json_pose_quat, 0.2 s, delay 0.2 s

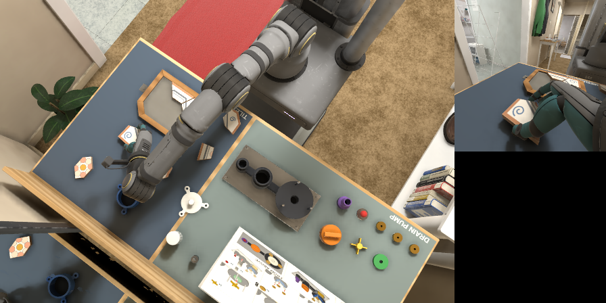R 501 -209 23, 6 -62 -78, -100 -9 0, 34, tips 13 7 105, 13 70 105, 5 37 54. Base. Camera 551 157 1075, -16 -12 -98, -59 81 0
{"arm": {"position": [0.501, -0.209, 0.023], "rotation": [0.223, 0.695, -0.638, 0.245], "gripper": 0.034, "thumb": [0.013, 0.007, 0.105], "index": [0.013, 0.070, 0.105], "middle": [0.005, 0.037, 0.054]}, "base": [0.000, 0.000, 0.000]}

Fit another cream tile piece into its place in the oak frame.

{"arm": {"position": [0.500, -0.209, 0.061], "gripper": 0.019, "thumb": [0.013, 0.018, 0.104], "index": [0.014, 0.060, 0.105], "middle": [0.005, 0.038, 0.052]}}
